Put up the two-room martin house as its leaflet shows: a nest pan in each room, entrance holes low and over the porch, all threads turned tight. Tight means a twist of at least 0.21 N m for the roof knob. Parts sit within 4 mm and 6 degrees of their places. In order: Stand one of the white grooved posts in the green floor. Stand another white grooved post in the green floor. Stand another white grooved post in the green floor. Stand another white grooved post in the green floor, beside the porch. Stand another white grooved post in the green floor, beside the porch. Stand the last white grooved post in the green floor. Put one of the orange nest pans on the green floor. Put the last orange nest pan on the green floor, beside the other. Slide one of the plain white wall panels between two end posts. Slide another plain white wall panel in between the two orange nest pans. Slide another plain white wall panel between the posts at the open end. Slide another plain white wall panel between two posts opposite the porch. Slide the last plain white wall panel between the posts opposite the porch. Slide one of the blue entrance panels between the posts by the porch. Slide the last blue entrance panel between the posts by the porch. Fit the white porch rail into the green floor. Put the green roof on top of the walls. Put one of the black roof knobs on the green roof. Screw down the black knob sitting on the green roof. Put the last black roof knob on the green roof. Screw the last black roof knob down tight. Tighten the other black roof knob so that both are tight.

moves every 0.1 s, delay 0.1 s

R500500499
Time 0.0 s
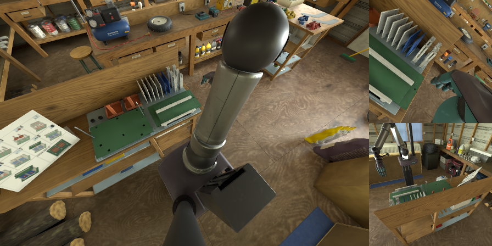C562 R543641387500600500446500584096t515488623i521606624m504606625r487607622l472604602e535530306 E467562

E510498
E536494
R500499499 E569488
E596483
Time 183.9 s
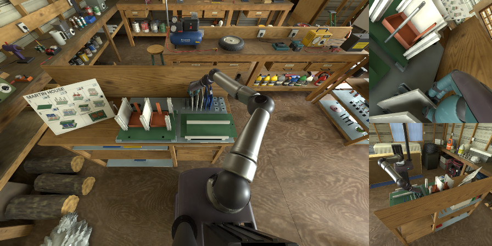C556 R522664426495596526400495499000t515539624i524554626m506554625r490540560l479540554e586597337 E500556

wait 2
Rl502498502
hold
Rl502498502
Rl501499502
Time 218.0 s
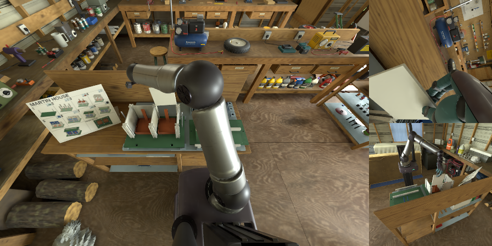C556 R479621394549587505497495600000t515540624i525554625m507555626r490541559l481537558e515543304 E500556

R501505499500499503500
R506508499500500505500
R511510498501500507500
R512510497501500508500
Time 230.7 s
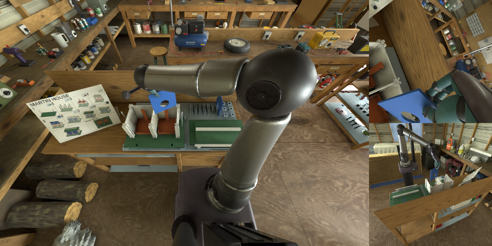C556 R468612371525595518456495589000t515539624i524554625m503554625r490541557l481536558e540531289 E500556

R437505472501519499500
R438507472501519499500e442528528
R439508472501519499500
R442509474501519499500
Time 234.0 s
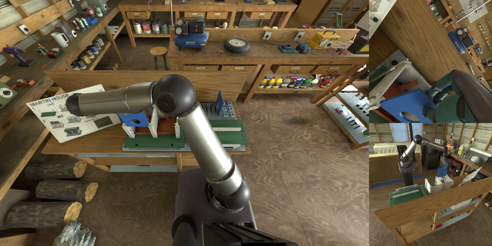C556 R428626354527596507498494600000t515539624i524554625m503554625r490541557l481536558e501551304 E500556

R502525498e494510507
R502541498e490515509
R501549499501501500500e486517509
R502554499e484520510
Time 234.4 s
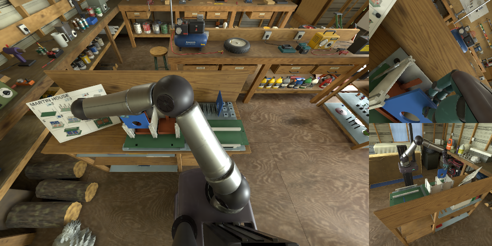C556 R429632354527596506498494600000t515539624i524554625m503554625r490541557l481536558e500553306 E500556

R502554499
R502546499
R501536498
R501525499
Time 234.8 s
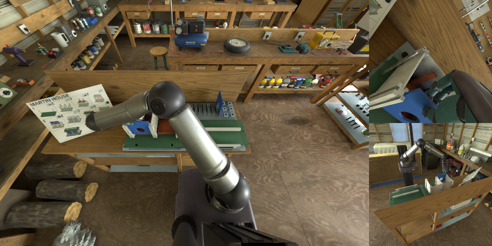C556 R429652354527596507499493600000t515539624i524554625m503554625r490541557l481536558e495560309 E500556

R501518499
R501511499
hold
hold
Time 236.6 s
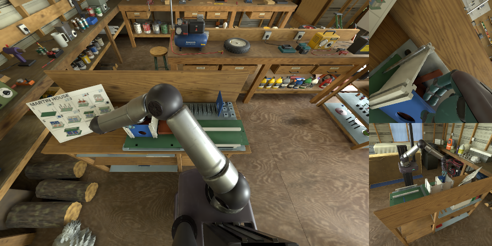C556 R429656354527596507499493600015t515531624i524562625m506561625r490540564l479538559e494560309 E500556

R549480523494487497500
R558488528493483497500
R561492528493481497500
R562494528493481498500
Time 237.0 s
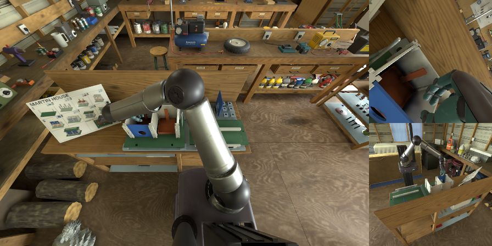C556 R444647361528596505485499599015t515531624i524562625m506561625r490540566l479539560e510550311 E500556

R562496528493481498500e553483503
R561498529494482499500e552487503
R562500529495482499500e551491503
R562501528495482500500
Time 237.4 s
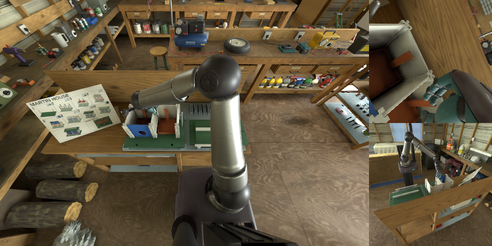C556 R462646370530595504465507594015t515531624i524562625m506561625r490540566l479539560e528543311 E500556

R562501528496481500500
R562502528497481501500
R562502529498481501500
R562502528498481501500
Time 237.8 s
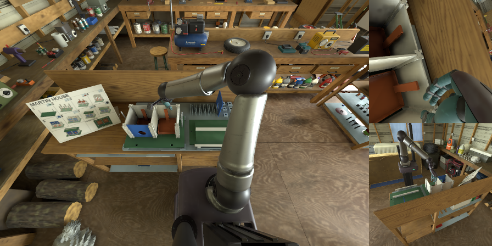C556 R486646381529596506443512581015t515531624i524562625m506561625r490540566l479539560e545542312 E500556

R563502528499482502500e569522511
R563502528500481502500e576530510
R563502528501481503500e579539508
R563502529502481503500e578547505
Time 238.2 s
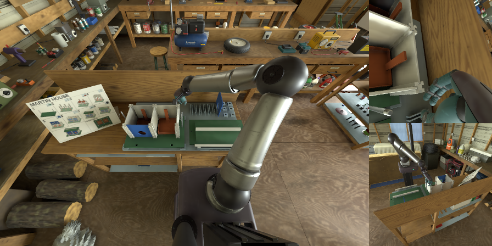C556 R507648391525596510426512567015t515531624i524562625m506561625r490540566l479539560e568548315 E500556

R563502528503482503500e575554502
R563502528504482503500e569559499
R563502527505481503500
R563502527506481503500
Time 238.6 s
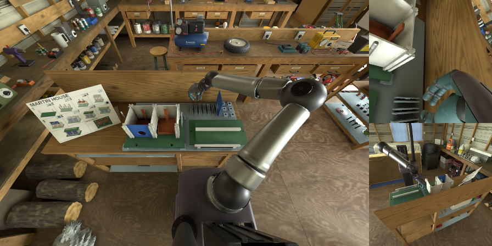C556 R528648402519597518413508549015t515531624i524562625m506561625r490540566l479539560e594565315 E500556

R563503527507481503500
R562503528507481503500
R562503528508481503500
R561503528508481503500
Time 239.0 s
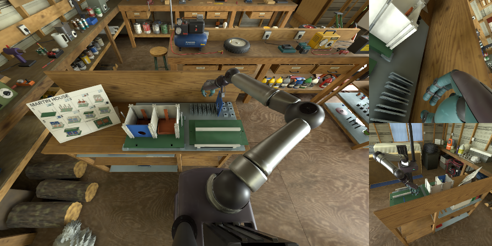C556 R547649411511596527405502531015t515531624i524562625m506561625r490540566l479539560e609586314 E500556

R560505526509482502500e504547511
R549513521508483502500e498543513
R535522514507485501500
R519527507505490501500
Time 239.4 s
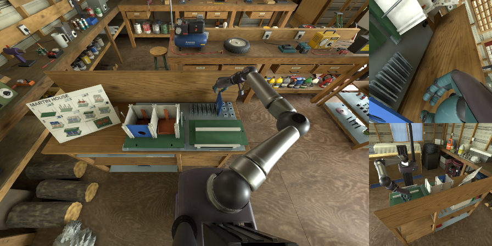C556 R570651422499592539400496507015t515531624i524562625m506561625r490540566l479539560e612603316 E500556

R507528503
R501525500
R499521499
R499514499
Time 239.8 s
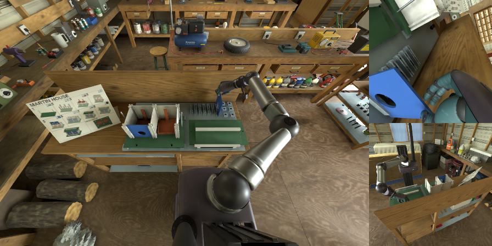C556 R574661424494590542400495498015t515531624i524562625m506561625r490540566l479539560e611611318 E500556

hold
hold
hold
hold
hold
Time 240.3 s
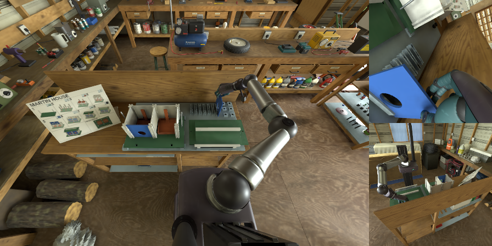C556 R574665424494590542400495498015t515531624i524562625m506561625r490540566l479539560e611613319 E500556

R499499499
R498499499
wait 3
Rt500504500i500495500m500495500
hold
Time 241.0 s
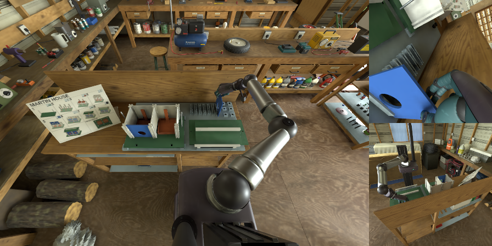C556 R574665424495590542400495498015t515532624i524562625m506561625r490540566l479539560e611612319 E500556

Rt500504500i500495500m500495500
Rt500504500i500495500m500495500
Rt500504500i500495500m500495500
Rt500499500i499495500m500499500
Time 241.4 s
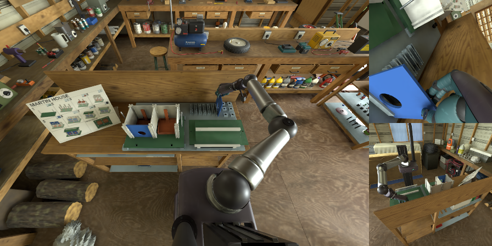C556 R574665424495590542400495498004t515536625i524555626m506555626r490540566l479539560e611612319 E500556

Rt500506498i499498499m500497498
Rt502517494i498494497m499493496r500501498l500501498
Rt503527489i497490495m499489494r500500497l501500497
Rt503528487i497488494m499487493r500500497l501501497
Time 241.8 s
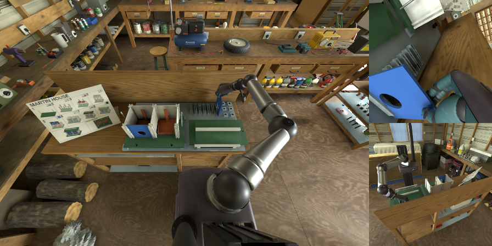C556 R574665424495590542400495498002t515537624i524554625m506554625r490540565l479539559e611612319 E500556

Rt503527488i497487494r500500497l501501497
Rr500500497
Rt503526488r500500497l500500498
Rm499486493r500500497l500500498
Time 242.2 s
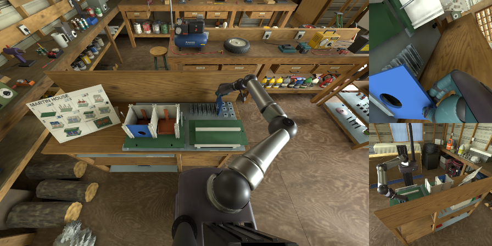C556 R574665424495590542400495498000t515538624i523554625m506554625r490540561l479540555e611612319 E500556

hold
Rr500501498l500501498
Rm496486492l501499503
hold
hold
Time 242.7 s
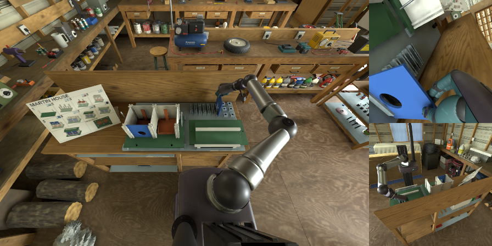C556 R574665424494590542400495498000t515538624i523554625m509553625r490541558l479540553e611612319 E500556

Rl502499502
Rl502498502
hold
Rl501498502
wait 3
R499488499
R498475498
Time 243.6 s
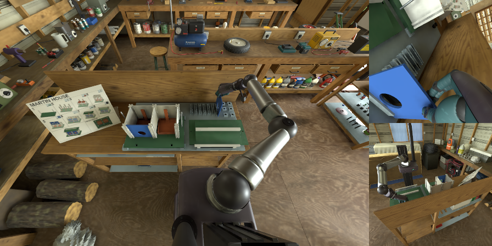C556 R574665424495590542400495498000t515538624i523554625m509553625r491541558l481536559e611612319 E500556

R492461494499503500500
R485455488497507499500
R474455480495513498500e507461484
R465458475494518498500
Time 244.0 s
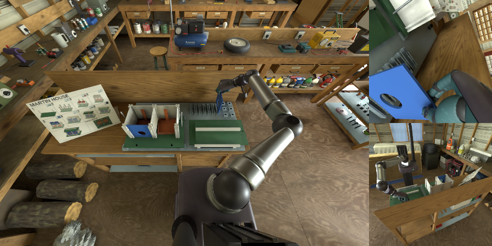C556 R573656423495591542400495500000t515538624i523554625m509553625r491541558l481536559e612605317 E500556

R458462470493521498500
R455464468493522497500
R454468466494522496500
R452471465495523496500
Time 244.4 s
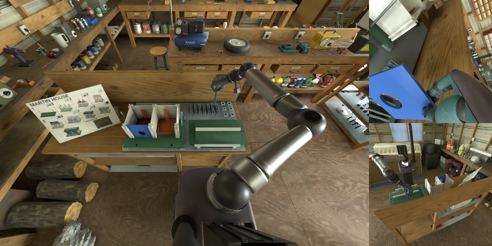C556 R561642415506594535402498521000t515538624i523554625m509553625r491541558l481536559e612587310 E500556

R451475464496523496500
R449477463496523496500e453428482
R449479462497523495500e442430480
R448480462498523495500e433434478
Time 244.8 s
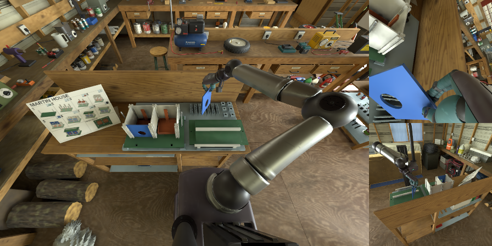C556 R545632403519595526412506546000t515538624i523554625m509553625r491541558l481536559e600561303 E500556

R448480462500523495500e425439473
R448479462502523495500e423448471
R449479462503523495500e425459469
R450479462504523496500e433470471
